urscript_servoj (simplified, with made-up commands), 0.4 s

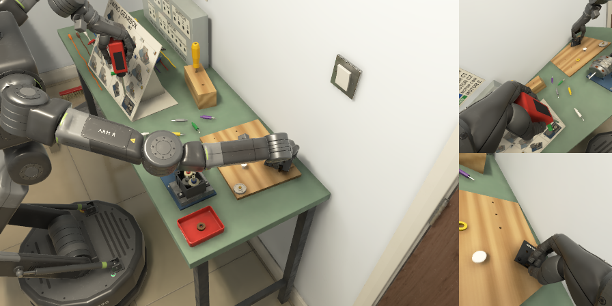R joints 69 39 -54 29 99 -60 -63, 644 -427 39, 6 4 -100, 80 60 7, 3, tips 15 37 124, 24 54 126, 6 55 126, -10 41 58, -21 41 53. L joints 117 21 -85 132 80 -92 101, 321 0 284, 0 1 -100, -98 17 0, 36, tips 15 -19 124, 21 -70 125, 4 -70 125, -13 -68 121, -27 -67 109. Torso joints 286. Base. Camera 47 -1082 992, 37 58 -72, 86 -51 3
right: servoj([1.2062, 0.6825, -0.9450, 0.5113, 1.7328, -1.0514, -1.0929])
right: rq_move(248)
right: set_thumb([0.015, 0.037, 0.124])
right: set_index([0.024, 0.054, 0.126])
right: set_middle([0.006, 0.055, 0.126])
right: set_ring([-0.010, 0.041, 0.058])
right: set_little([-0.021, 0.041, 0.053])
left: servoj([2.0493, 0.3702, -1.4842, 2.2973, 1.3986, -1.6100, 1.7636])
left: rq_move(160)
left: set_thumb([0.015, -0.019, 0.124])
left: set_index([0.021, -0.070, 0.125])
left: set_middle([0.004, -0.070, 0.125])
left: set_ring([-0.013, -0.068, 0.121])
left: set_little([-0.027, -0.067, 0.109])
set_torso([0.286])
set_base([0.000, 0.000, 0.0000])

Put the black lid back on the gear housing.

right: servoj([1.2247, 0.7130, -0.9494, 0.5751, 1.7135, -1.0728, -1.0359])
right: rq_move(255)
right: set_thumb([0.016, 0.048, 0.121])
right: set_index([0.023, 0.049, 0.124])
right: set_middle([0.005, 0.050, 0.124])
right: set_ring([-0.010, 0.043, 0.055])
right: set_little([-0.021, 0.041, 0.051])
left: servoj([2.0507, 0.3706, -1.4822, 2.2965, 1.4012, -1.6109, 1.7621])
left: rq_move(200)
left: set_thumb([0.018, -0.057, 0.111])
left: set_index([0.020, -0.049, 0.118])
left: set_middle([0.005, -0.057, 0.120])
left: set_ring([-0.012, -0.063, 0.120])
set_base([0.000, 0.000, 0.0001])
